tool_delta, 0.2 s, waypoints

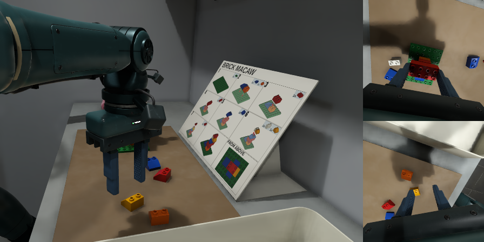R -76 228 371, 1 100 0, -66 0 -75, 44. L -132 248 707, 1 100 1, 30 1 -95, 63. Base. Camera 327, 2 31 95, 100 -6 0

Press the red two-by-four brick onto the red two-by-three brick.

R499499500500500500500 L500500507500500500490 B499500500
